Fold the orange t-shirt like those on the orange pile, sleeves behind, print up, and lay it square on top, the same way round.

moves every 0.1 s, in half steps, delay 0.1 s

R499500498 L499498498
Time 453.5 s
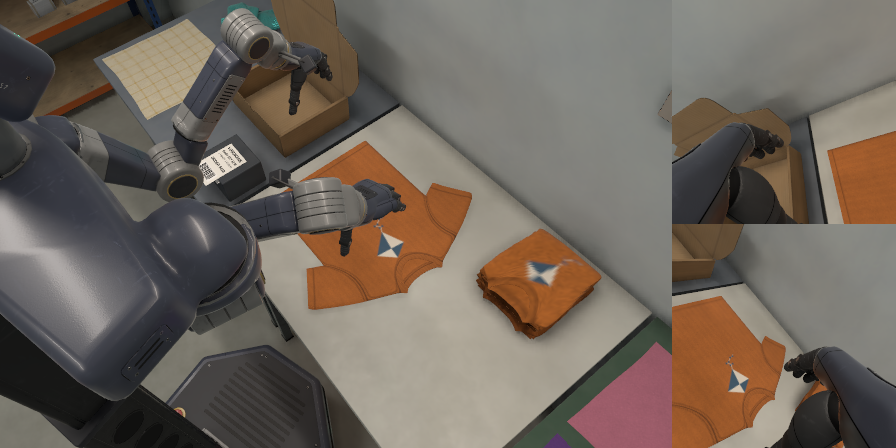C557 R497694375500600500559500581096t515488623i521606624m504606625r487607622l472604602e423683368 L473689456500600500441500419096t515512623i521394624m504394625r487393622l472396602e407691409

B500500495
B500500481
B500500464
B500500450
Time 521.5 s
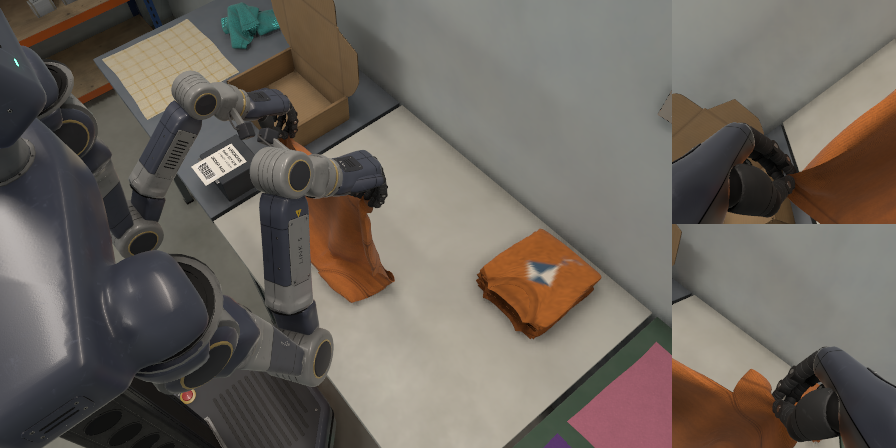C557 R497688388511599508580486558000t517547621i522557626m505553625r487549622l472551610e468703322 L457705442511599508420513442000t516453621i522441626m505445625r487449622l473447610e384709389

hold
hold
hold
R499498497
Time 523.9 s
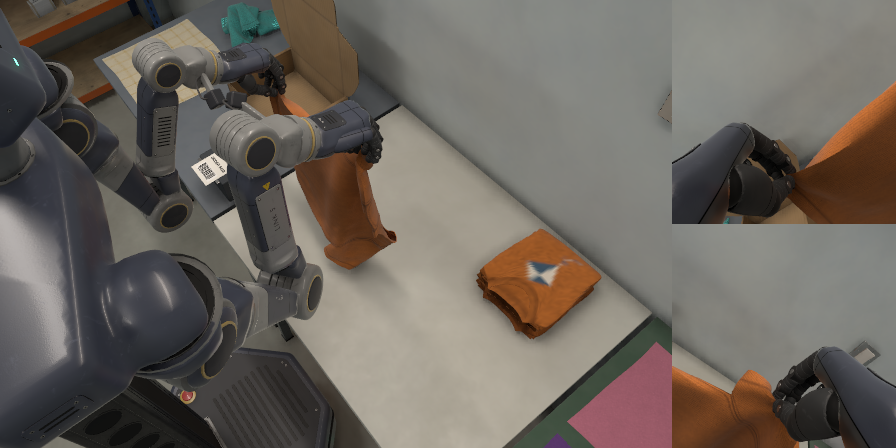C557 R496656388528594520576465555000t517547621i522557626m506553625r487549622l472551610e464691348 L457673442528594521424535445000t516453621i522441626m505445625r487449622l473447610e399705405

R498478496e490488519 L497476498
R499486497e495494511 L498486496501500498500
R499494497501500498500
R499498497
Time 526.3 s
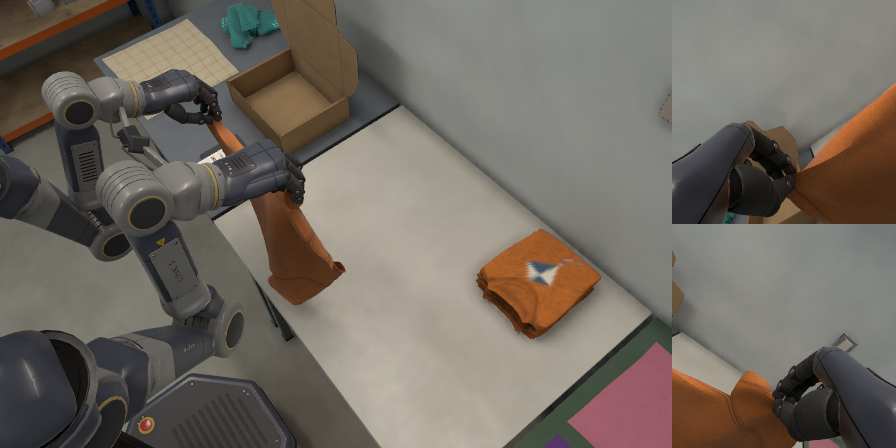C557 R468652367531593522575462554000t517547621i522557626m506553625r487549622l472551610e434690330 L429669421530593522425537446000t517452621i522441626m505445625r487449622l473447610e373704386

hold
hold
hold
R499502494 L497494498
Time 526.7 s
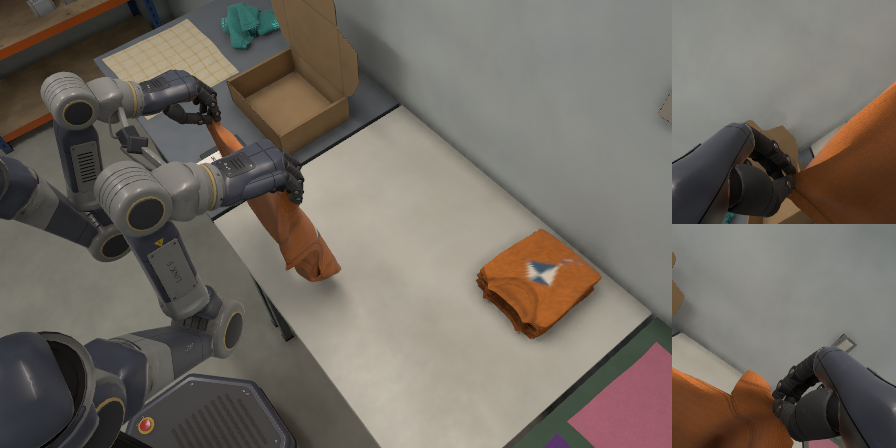C557 R468652367531593522575463554000t517547621i522557626m506553625r487549622l472551610e434690330 L429670422530593522425537445000t517452621i522441626m505445625r487449622l473447610e373704386

R500508493e487510494 L497488498
R503512492e479514491 L497486498
R503514492e483514486 L498484499
R504514491e489514483 L497482501
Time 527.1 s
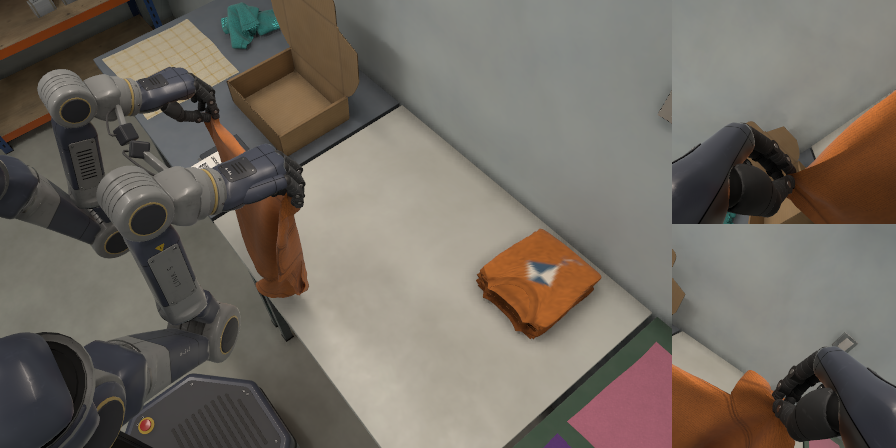C557 R469654366531593522575462554000t517547621i522557626m506553625r487549622l472551610e431692328 L429667422530593522425537445000t517452621i522441626m505445625r487449622l473447610e375703389

R504516491 L497482501
R503512492 L498486499
R503508492 L498488499
R501506496
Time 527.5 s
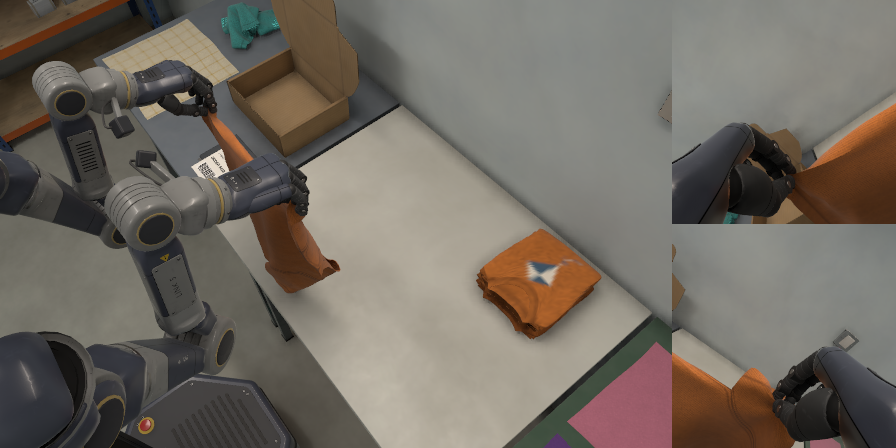C557 R470657365531593522575462555000t517547621i522557626m506553625r487549622l472551610e430695324 L428664422530593522425537445000t517452621i522441626m505445625r487449622l473447610e379700392

R499502497
hold
hold
hold
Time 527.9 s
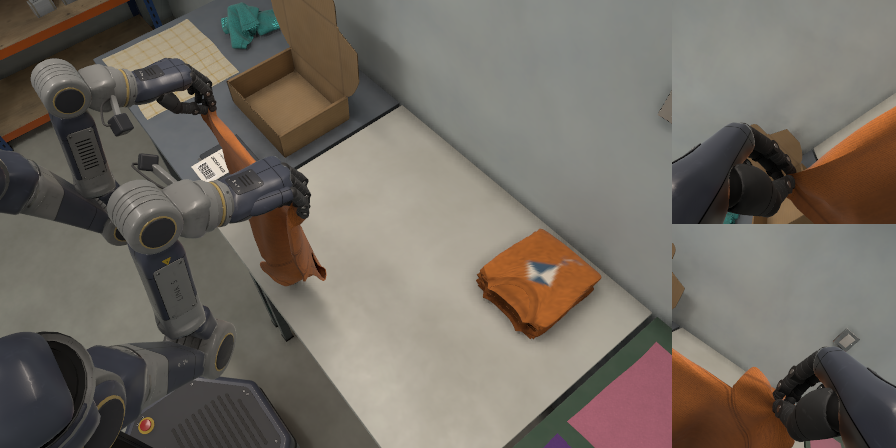C557 R470658365531593522575462554000t517547621i522557626m506553625r487549622l472551610e430695324 L428664422530593522425537445000t517452621i522441626m505445625r487449622l473447610e379700393

hold
L498498496
hold
hold
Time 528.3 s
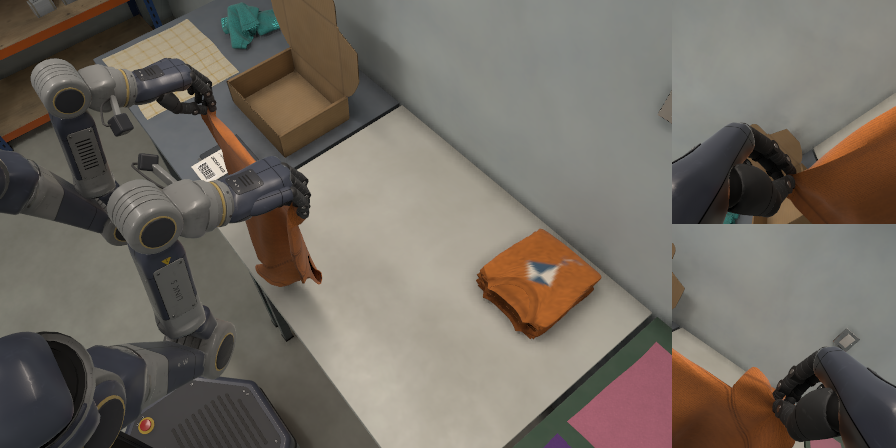C557 R470658365531593522575462554000t517547621i522557626m506553625r487549622l472551610e430695324 L428664422530593522425537445000t517452621i522441626m505445625r487449622l473447610e379700393

hold
R503494492 L503502492
R507488486 L508504484
R510486481 L512506479
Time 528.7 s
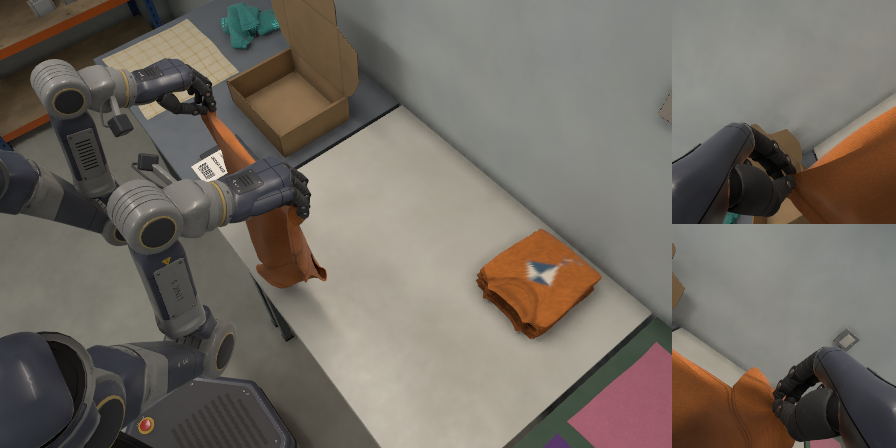C557 R470657364531593522575462554000t517547621i522557626m506553625r487549622l472551610e431694325 L429664421530593522425537445000t517452621i522441626m505445625r487449622l473447610e379701392

R512484479 L515508477
R512482479 L516508475
R513482480 L515508474
R511484483 L513508477
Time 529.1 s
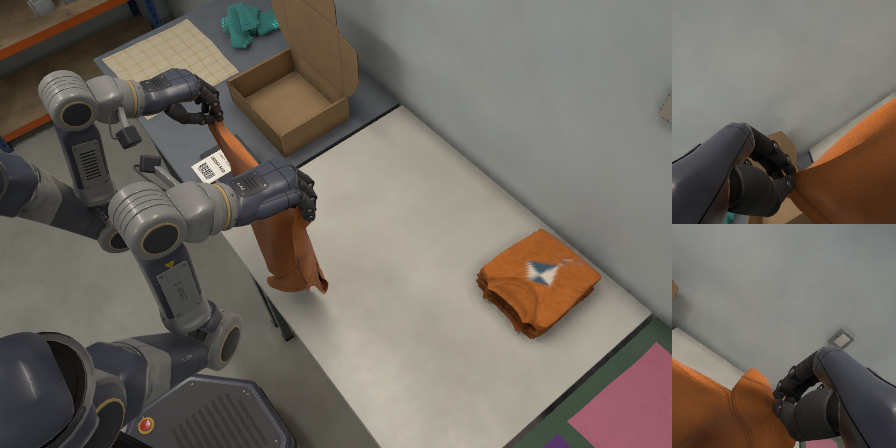C557 R473654360531593522575462554000t517547621i522557626m506553625r487549622l472551610e434691328 L432666416530593522425537445000t517452621i522441626m505445625r487449622l473447610e378702388

R509490487 L511508483
R511500498 L513510499
R515508510499500502500 L516512513499500502500
R517512518 L516514520
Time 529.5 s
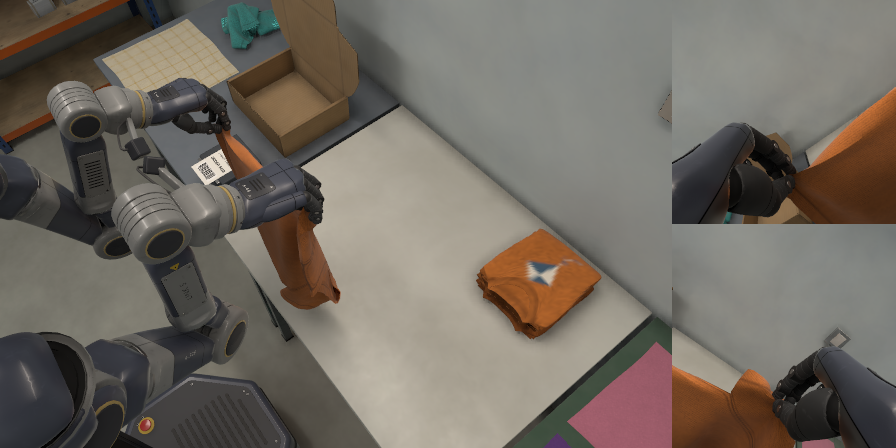C557 R476653359530593522575463555000t517547621i522557626m506553625r487549622l472551610e435691328 L436668415530593522425537445000t517452621i522441626m505445625r487449622l473447610e377703387

R518514519499500502500 L517514521499500502500
R518516519499500502500 L518516519
R520516520499500502500 L518518519499500502500
R520518520499500502500 L519520522498500503500
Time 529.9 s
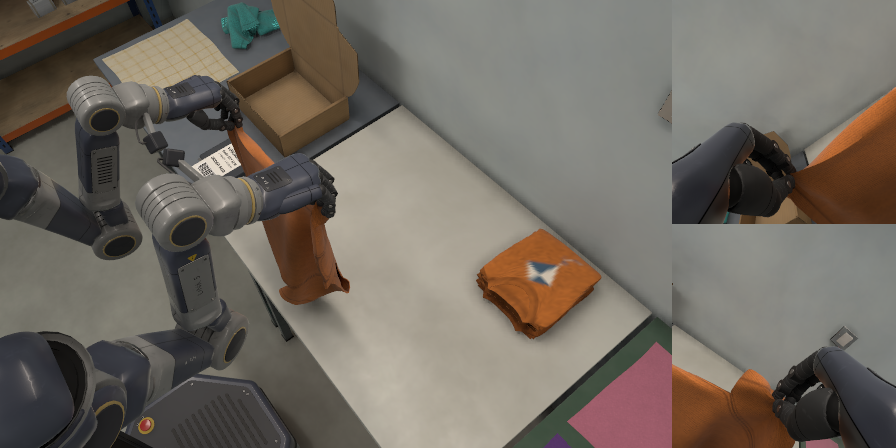C557 R480657364529594520576465555000t517547621i522557626m506553625r487549622l472551610e435692326 L440672419528594520424535445000t517452621i522441626m505445625r487449622l473447610e375703386

R522518521499500502500 L521520523
R522520521498500503500 L521520523498500503500
R521522523497500505500 L521522523498500503500
R522522524497500505500 L523522523498500503500
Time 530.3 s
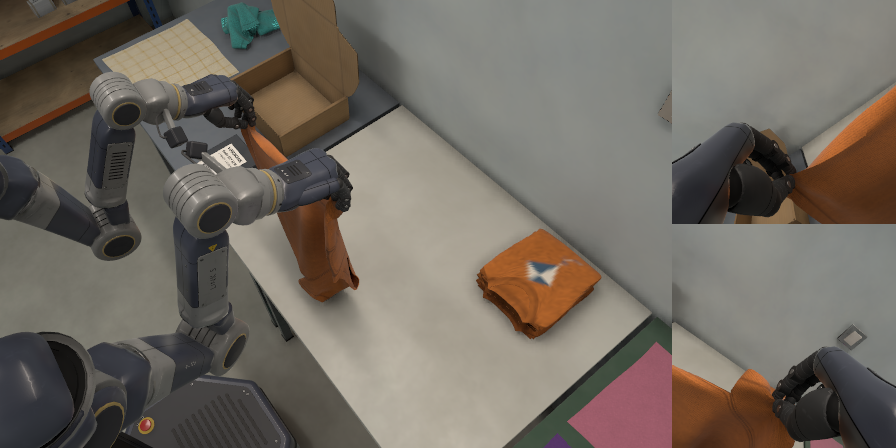C557 R485661369526595519577468556000t517547621i522557626m506553625r487549622l472551610e435693325 L445677425525595518423531444000t517452621i522441626m505445625r487449622l473447610e376703387

R522522524498500503500 L523524523497500505500
R523522523498500503500 L522524524497498505500
R523524523498500503500 L522526524498498503500
R523526523498500503500 L523526523498500503500
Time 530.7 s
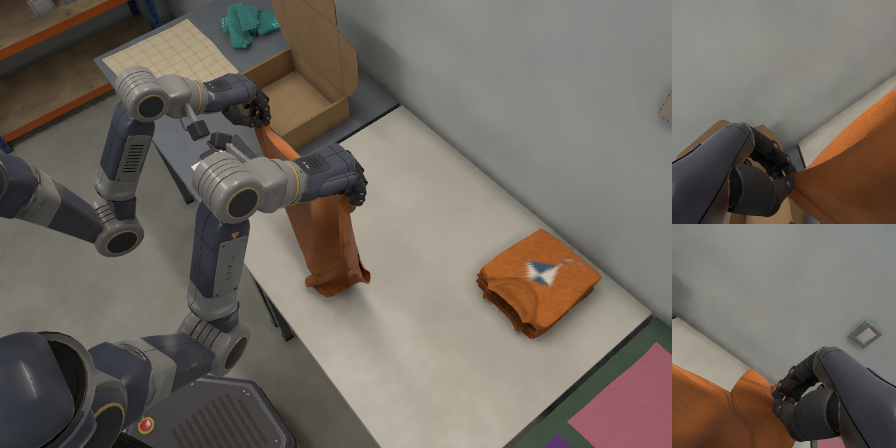C557 R491667375523596516578472557000t517547621i522557626m506553625r487549622l472551610e436693325 L450683430522596516422527443000t517452621i522441626m505445625r487449622l473447610e377702388

R523526523497500505500 L523526523497500505500
R525526521497500505500 L523526523497500505500
R525526521498500503500 L525528521498500503500
R523526520498500503500 L523528520498500503500
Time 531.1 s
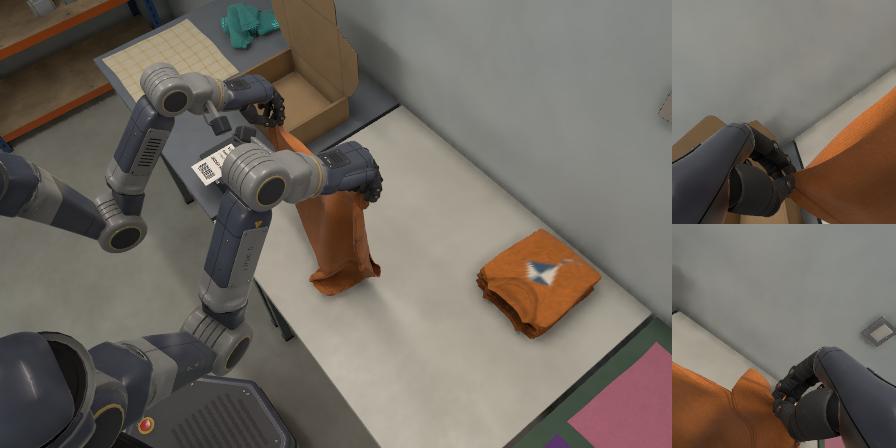C557 R496673380519597513579477557000t517547621i522557626m506553625r487549622l472551610e437692325 L456689436518597513421523443000t517452621i522441626m505445625r487449622l473447610e379701390

R521526519 L521528519
R522526517499500502500 L521528519499500502500
R521528516498500503500 L520528518498500503500
R521526516498500503500 L520526518498500503500
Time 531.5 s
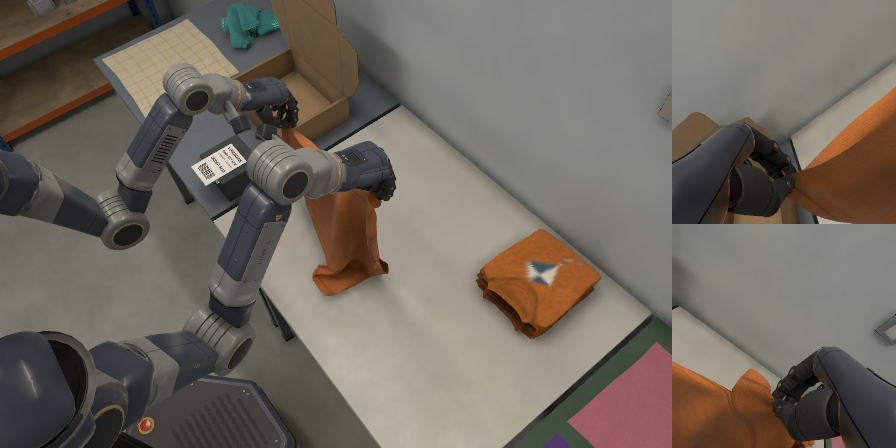C557 R502679385516598512579480558000t517547621i522557626m506553625r487549622l472551610e438692325 L461696440516598512421520442000t517452621i522441626m505445625r487449622l473447610e380700391

R521526516498500503500 L521526516498500503500
R519526515 L519526515
R517524514499502502500 L517524514499500502500
R516524513498500503500 L516524513498500503500
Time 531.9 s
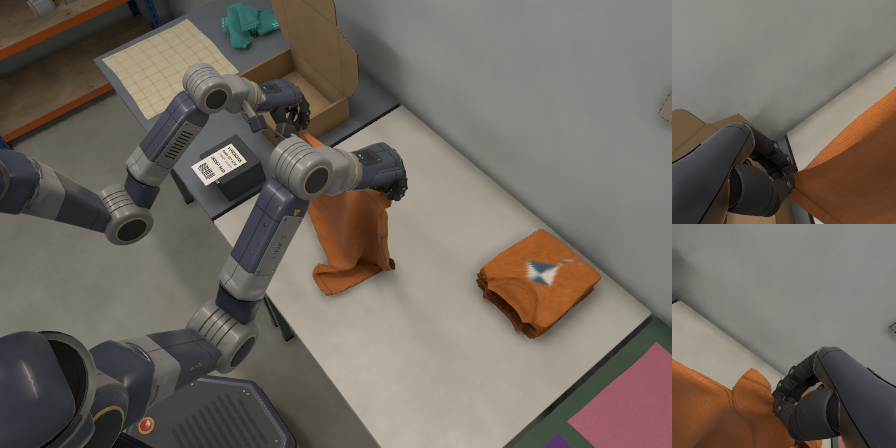C557 R506686389514599510580483558000t517547621i522557626m506553625r487549622l472551610e439691326 L466702444513599510420516442000t517452621i522441626m505445625r487449622l473447610e382699393

R516522513 L516524513
R515522510499500502500 L514522512499500502500
R512518508 L513518509
R508510503499500502500 L507510504
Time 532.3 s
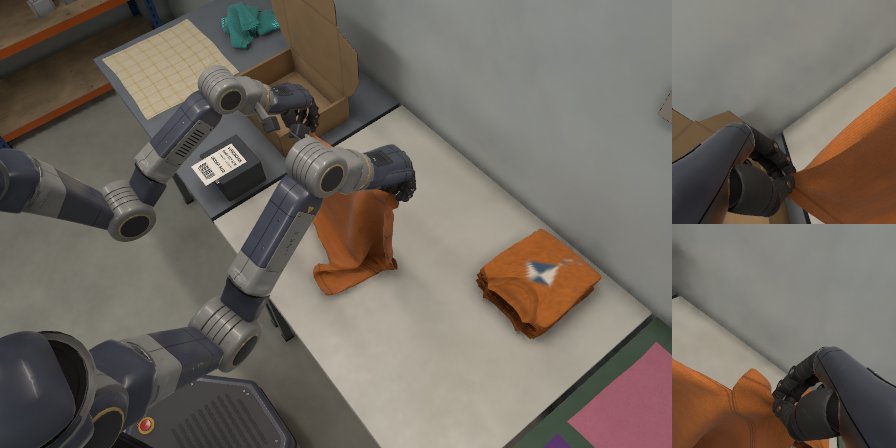C557 R510691392512599508580485558000t517547621i522557626m506553625r487549622l472551610e440690326 L469708447511599508420514442000t517452621i522441626m505445625r487449622l473447610e384698394

hold
hold
hold
hold
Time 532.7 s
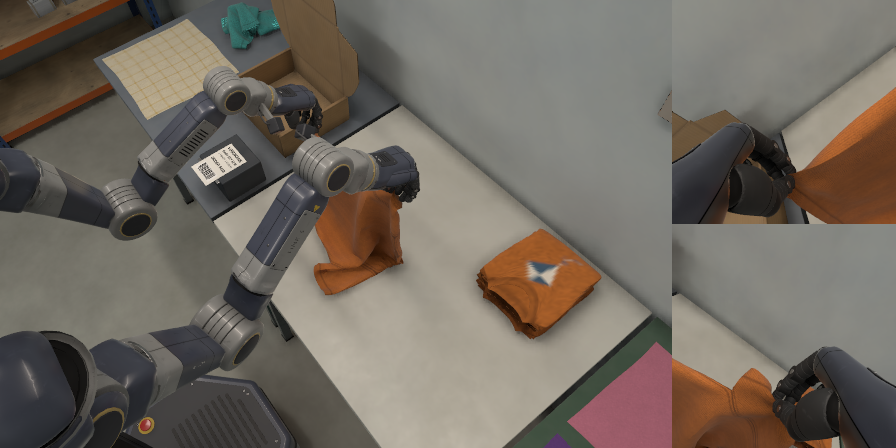C557 R510692392511599508580486558000t517547621i522557626m506553625r487549622l472551610e441690326 L470709448511599508420514442000t517452621i522441626m505445625r487449622l473447610e383698394

hold
R497500498
R495500497 L496500495 B502500500
R493498493 L493498493 B503500500
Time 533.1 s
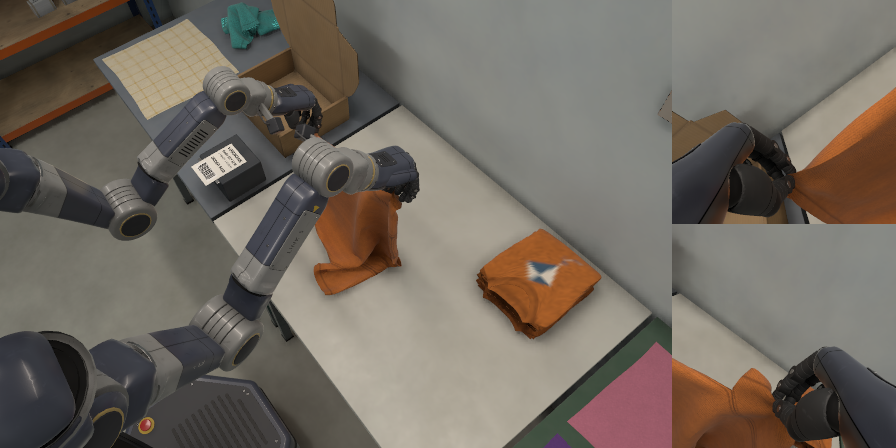C557 R510692392511599508580486558000t517547621i522557626m506553625r487549622l472551610e441690326 L470709448511599508420514442000t517452621i522441626m505445625r487449622l473447610e383698394

R491498492 L491498492 B505500500
R489498491 L488500492 B507500500
R488498490 L487500491 B508500500
R484500487 L484500487499500502500 B509500500
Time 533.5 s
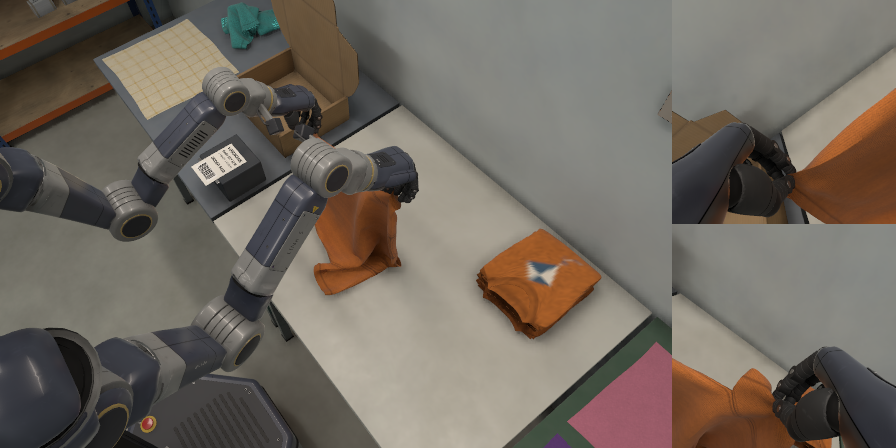C557 R510692392511599508580486558000t517547621i522557626m506553625r487549622l472551610e442692327 L470709448512599508420514442000t517452621i522441626m505445625r487449622l473447610e384699394

R481498485 L481498485 B510500500
R479498484 L479496484 B512500500
R478498483 L478498483 B513500500
R476500482 L478500483 B514500500
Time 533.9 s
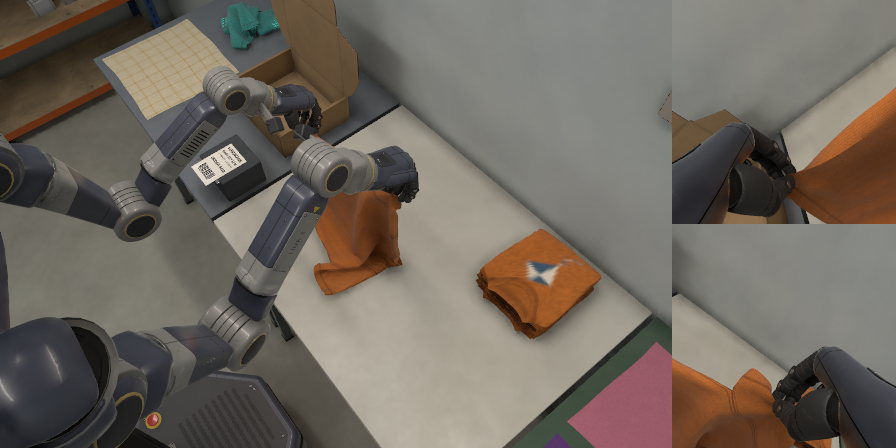C557 R510692392511599508580486558000t517547621i522557626m506553625r487549622l472551610e444694327 L469708447511599508420514442000t517452621i522441626m505445625r487449622l473447610e385701395

R477500480 L476500482 B514500500
R475498479 L474498481 B515500500
R473498480 L473498480 B515500500
R473498480 L473498480 B516500500
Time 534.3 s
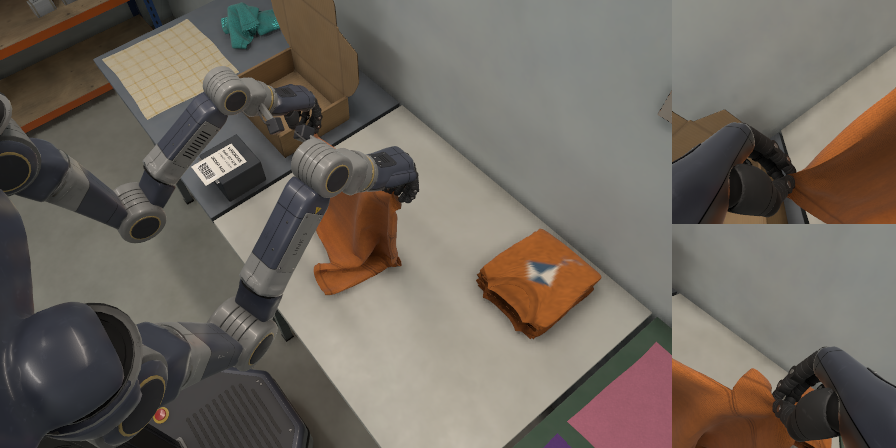C557 R510692392511599508580486558000t517547621i522557626m506553625r487549622l472551610e446697328 L470708448511599508420514442000t517452621i522441626m505445625r487449622l473447610e387704395

R474498478 L473500480 B516500500
R474500478 L473500480 B516500500
R473500480 L473500480 B516500500
R473498480 L473498480 B516500500
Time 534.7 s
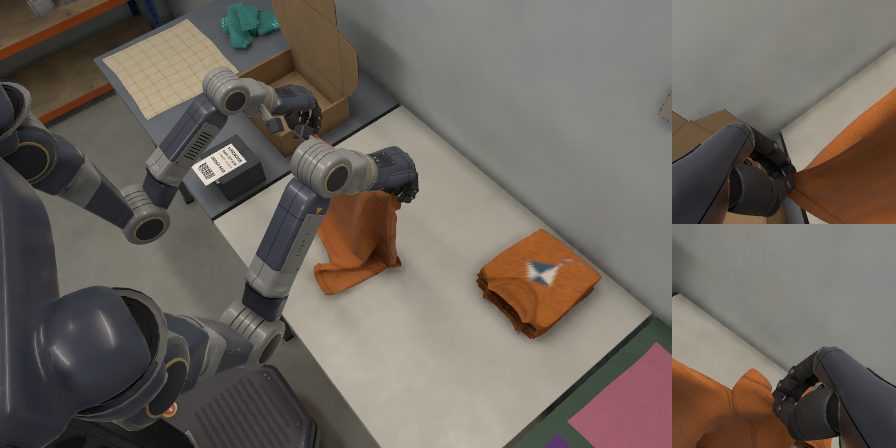C557 R510692392511599508580486558000t517547621i522557626m506553625r487549622l472551610e449699329 L469709447511599508420514442000t517452621i522441626m505445625r487449622l473447610e388706396

R474498481e484508492 L474498481 B516500501
R474498481 L474498481 B515500501
R474498481 L476500482 B515500500
R477498480 L478500483 B514500500
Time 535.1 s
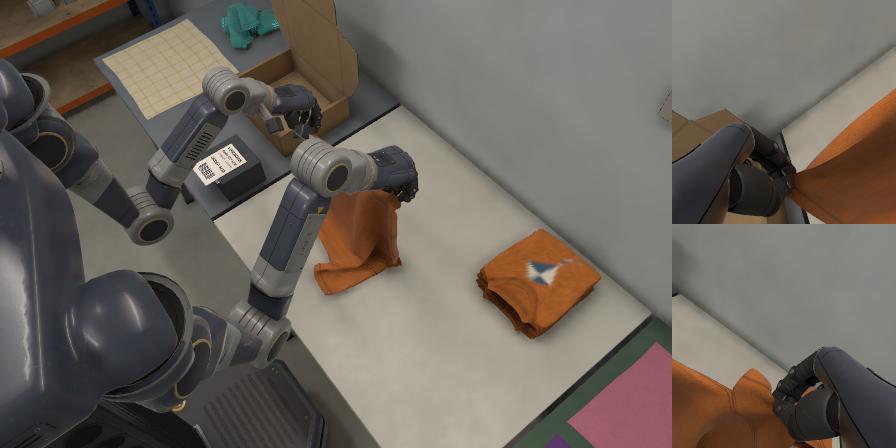C557 R510692393511599508580486558000t517547621i522557626m506553625r487549622l472551610e451701330 L469709448511599508420514442000t517452621i522441626m505445625r487449622l473447610e389707396

R480498482 L478498483 B513500500
R481500485 L479498484 B511500500
R481498485 L483498486 B510500500
R483498486 L483500489 B509500500
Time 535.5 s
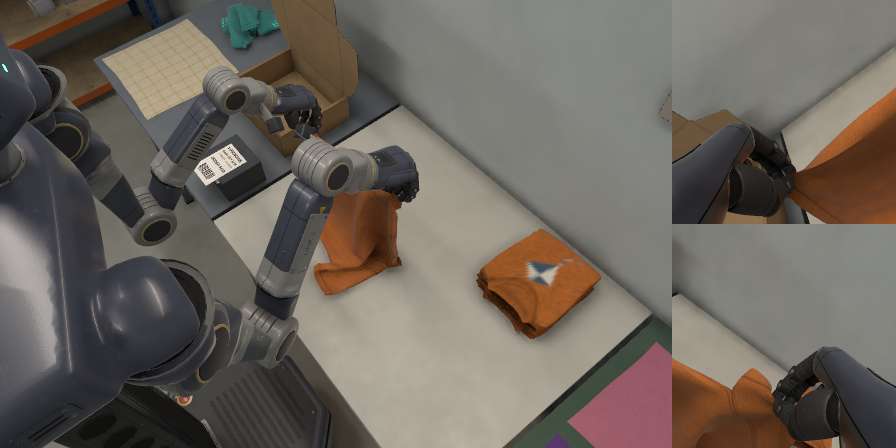C557 R510692393511599508580486558000t517547621i522557626m506553625r487549622l472551610e454703330 L470709448511599508420513442000t517452621i522441626m505445625r487449622l473447610e390708396

R486500488 L485500490 B508500500
R489500491 L489498491 B507500500
R493498493 L491498492 B505500500
R494498494 L493500493 B503500500
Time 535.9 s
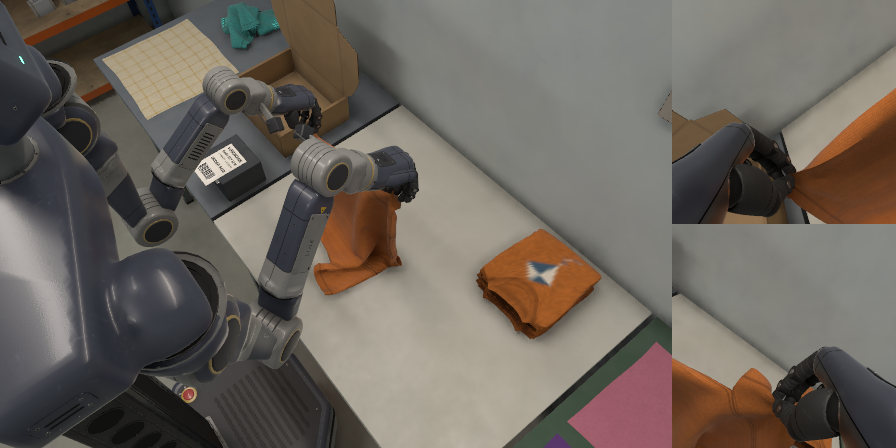C557 R510692393511599508580486558000t517547621i522557626m506553625r487549622l472551610e455703331 L470708448511599508420514442000t517452621i522441626m505445625r487449622l473447610e391708396

hold
R495498497
L498498499
hold
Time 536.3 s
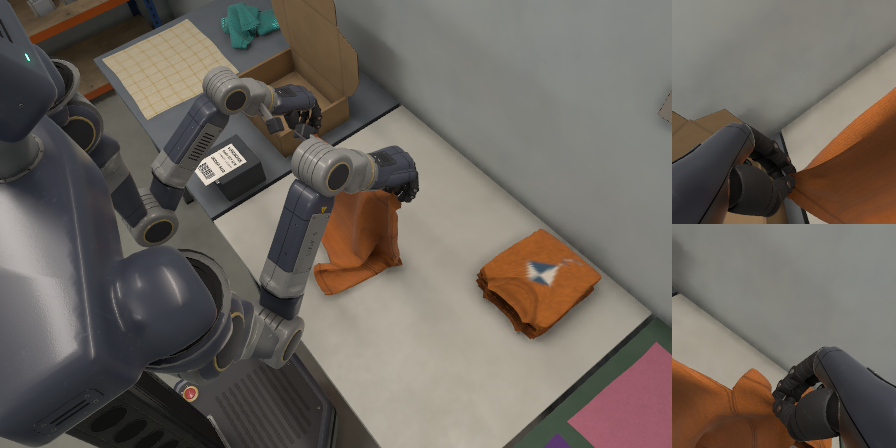C557 R510692392511599508580486558000t517547621i522557626m506553625r487549622l472551610e455703331 L469709448511599508420513442000t517452621i522441626m505445625r487449622l473447610e391708396

hold
hold
hold
hold
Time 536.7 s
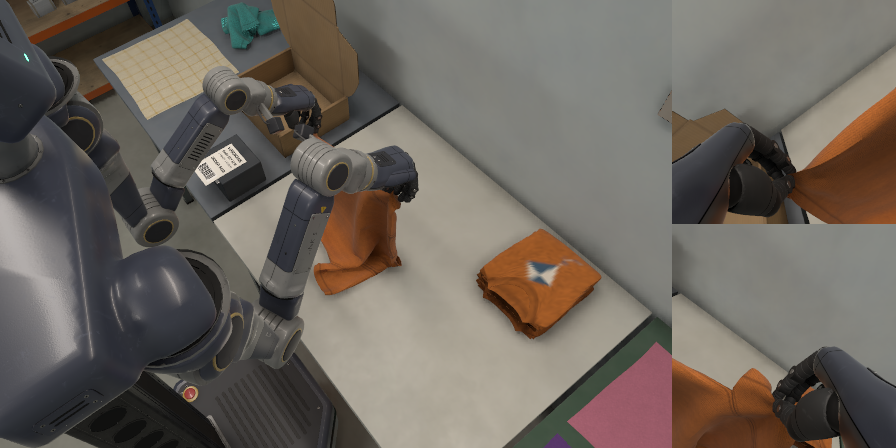C557 R510692392511599508580486558000t517547621i522557626m506553625r487549622l472551610e455703331 L469709448511599508420513442000t517452621i522441626m505445625r487449622l473447610e391708396

R507506504 L504506505
R514514512 L509514511
R518518517499500502500 L514518514499500502500
R520518518 L516518515
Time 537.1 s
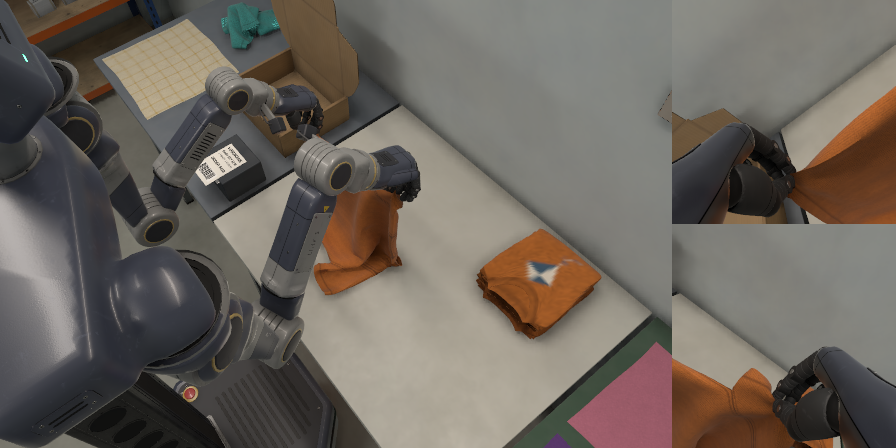C557 R512694394511599508580486559000t517547621i522557626m506553625r487549622l472551610e456703331 L471711449511599508420513442000t517452621i522441626m505445625r487449622l473447610e392708397

R521518519499500502500 L515520517499500502500
R523520520 L517522518
R523522523499500502500 L518522519
R523524523 L520524520499500502500
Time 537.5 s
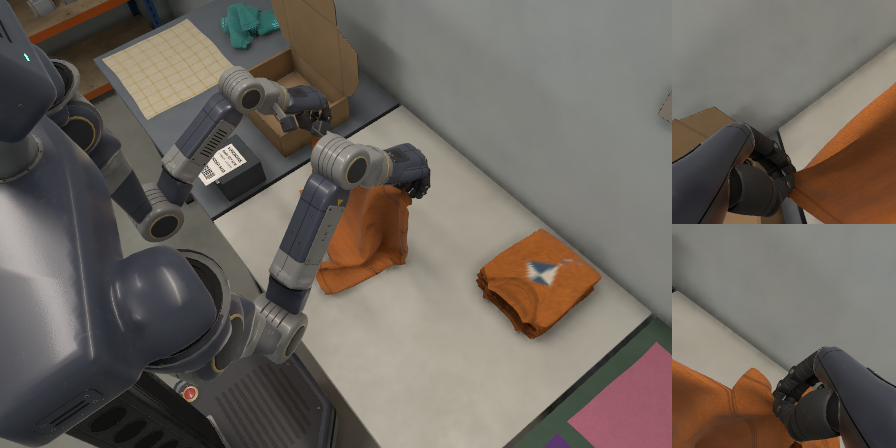C557 R517699399509599507580488559000t517547621i522558626m506553625r487549622l472551610e458702333 L475716454509599507419511442000t517452621i522441626m505445625r487449622l473447610e394708399

R527524525499500502500 L522526522
R530524524 L521526523499500502500
R530524524499500502500 L521526523
R528526526 L522526524
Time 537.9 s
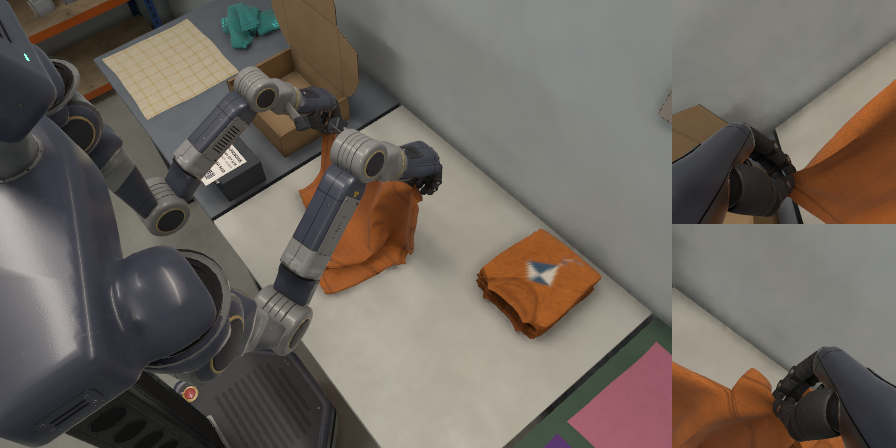C557 R523705405508600505580491559000t517547621i522558626m506553625r487549622l472551610e460700336 L480722459508600505419509442000t517452621i522441626m505444625r487449622l473447610e397707402

R528526526499502502500 L523526523499498502500
R528524526498502503500 L523526523498498503500
R530524524498500503500 L523524523498500503500
R530524524 L522524524498500503500
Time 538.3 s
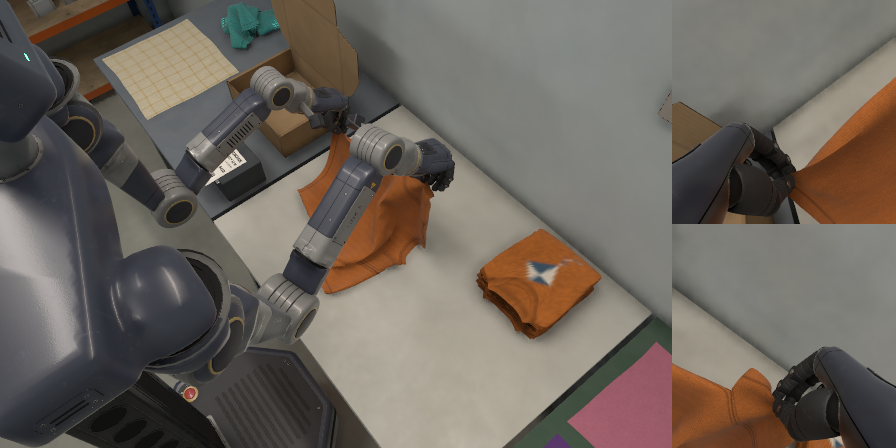C557 R530711412505600504581494558000t517547621i522558626m506553625r487549622l472551610e464697341 L485728464506600504419507441000t517452621i522441626m505444625r487449622l473447610e402705406

R530522524499500502500 L522524524498500503500
R528522523498500503500 L522522522
R526520522498500503500 L521520519499500502500
R523520520 L521520519499500504500
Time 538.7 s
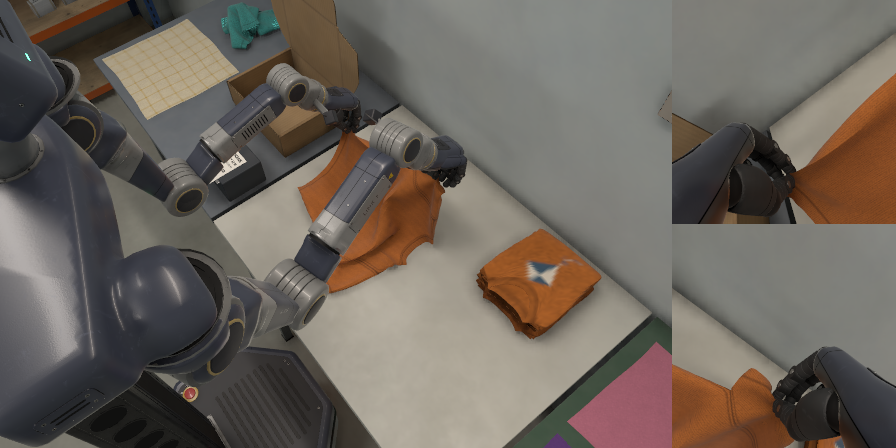C557 R536716417503600502581497559000t517547621i522558626m506553625r487549622l472551610e468693345 L491734470503600502419504441000t517452621i522441626m505444625r487449622l473447610e407702411

R523518520499500502500 L520518518499500504500
R522516517 L516514515499500502500
R519512515499500502500 L514512514499500502500
R514510512499500502500 L511512512
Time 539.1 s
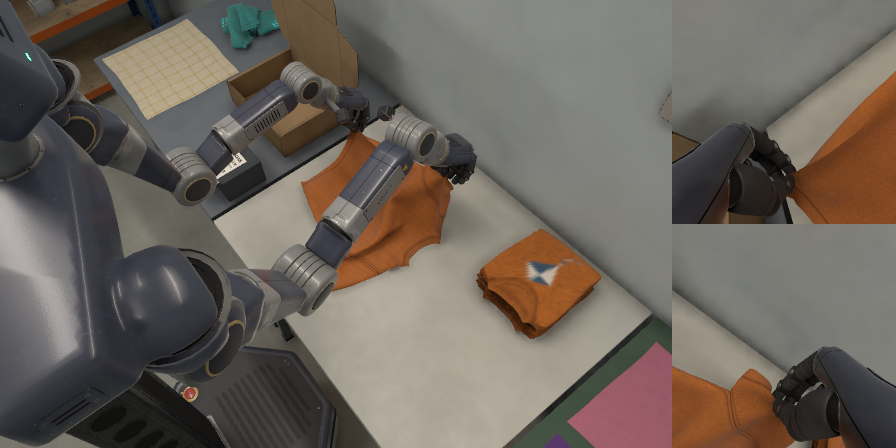C557 R542720422501600500581499559000t517548621i522558626m506553625r487549622l472551610e472689349 L495738474500600500419500441000t517452621i522441626m505444625r487449622l473447610e411699415

R508506506 L507506507500500500500
hold
hold
hold
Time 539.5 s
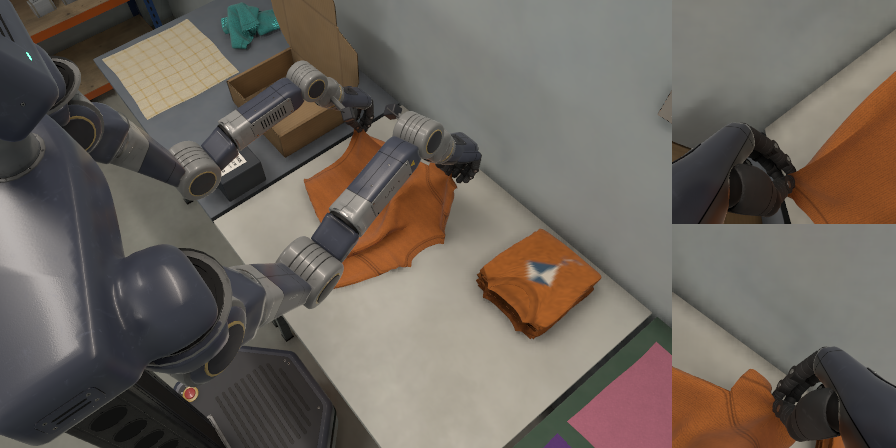C557 R543722424500600500581500559000t517548621i522558626m506553625r487549622l472551610e473688349 L497739475500600500419500441000t517452621i522441626m505444625r487449622l473447610e412699416

R498496496 L497496498
R491490492 L489488491
R482482483 L481478485
R475476479501500498500 L475472479501500498500
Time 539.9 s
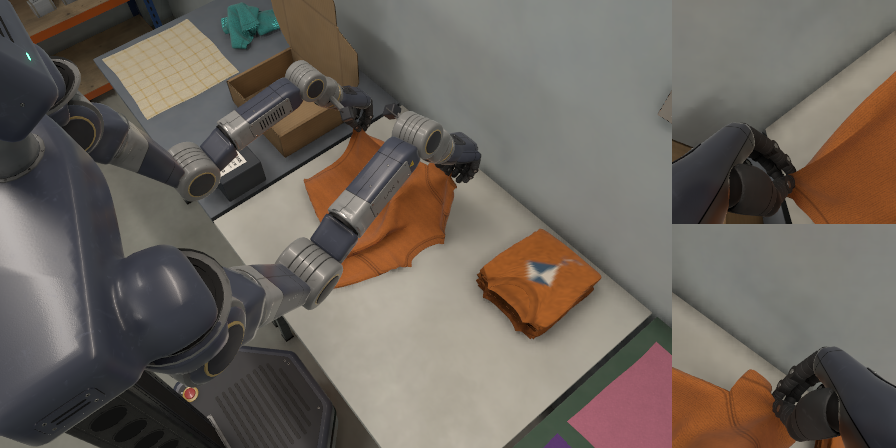C557 R542721423500600500581500559000t517548621i522558626m506553625r487549622l472551610e471690348 L495738474500600500419500441000t517452621i522441626m505444625r487449622l473447610e410700414

R474472478 L472468477
R473470475501500498500 L469466475501500498500
R473468475 L470462473
R470468473 L470462473501500498500
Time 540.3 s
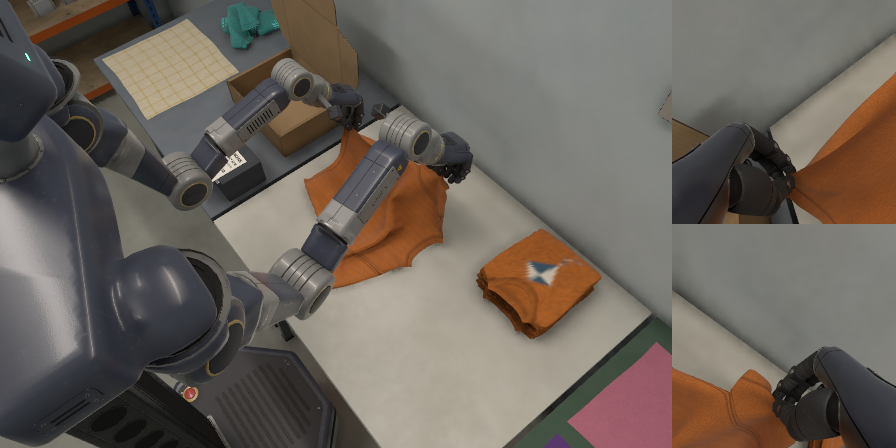C557 R536714418502600501581498559000t517548621i522558626m506553625r487549622l472551610e468693345 L489731469502600501419502441000t517452621i522441626m505444625r487449622l473447610e406703410

R469468470501500498500 L468460472
R468466469 L465458470501500498500
R465464470501500498500 L463454469
R465462470 L462454467501500498500
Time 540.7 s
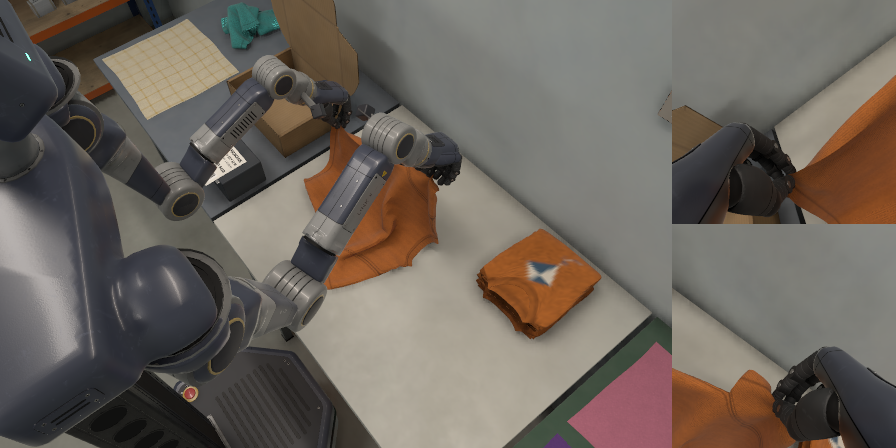C557 R530707412503600502581496559000t517548621i522558626m506553625r487549622l472551610e464697342 L482722463504600502419504441000t517452621i522441626m505444625r487449622l473447610e401705406

R463462469501500498500 L462454467
R462462467 L460454466503500499500
R464462467501500498500 L460454466503500499500
R464464467502500497500 L461454465501500498500
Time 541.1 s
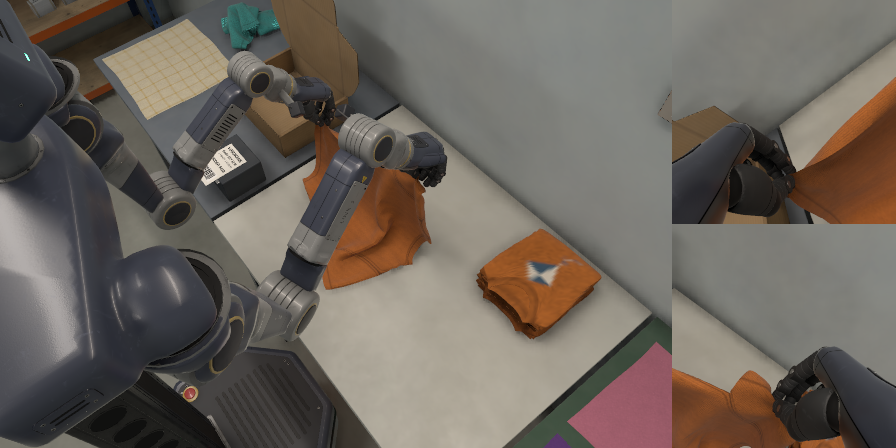C557 R521699405505600504581494558000t517548621i522558626m506553625r487549622l472551610e461699339 L473712456505600504419506441000t517452621i522441626m505444625r487449622l473447610e397706403

R463464466 L463454466502500497500
R463464469501500498500 L463454466
R465464470502500497500 L463456469501500498500
R465466470 L465458470501500498500
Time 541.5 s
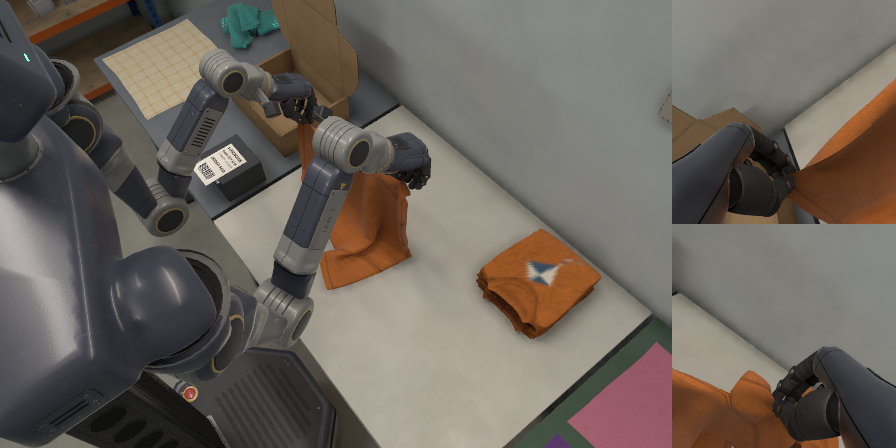C557 R514691399507600505581491558000t517548621i522558626m506553625r487549622l472551610e459700337 L465702449507600505419509441000t517452621i522441626m505444625r487449622l473447610e395707400

R467468471501500498500e489500502 L465460470501500498500
R468470472502500497500e488500504 L467462471502500497500
R470472473 L468464472
R472474474501498498500 L472466474501500498500
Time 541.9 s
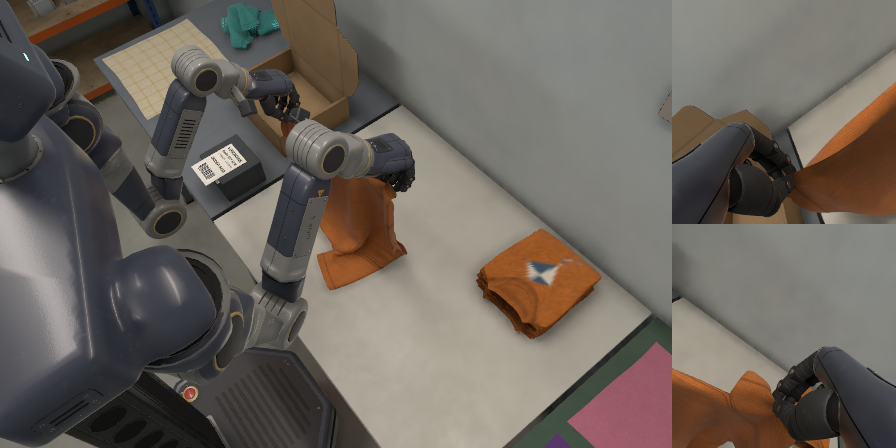C557 R506685393509599507581488558000t517548621i522558626m506553625r487549622l472551610e457701337 L458693443510599507420512441000t517452621i522441626m505444625r487449622l473447610e395707400

R475474476 L475468476
R475478479499500497500 L477472477501500498500
R479480481 L479476481
R487488487 L486484488
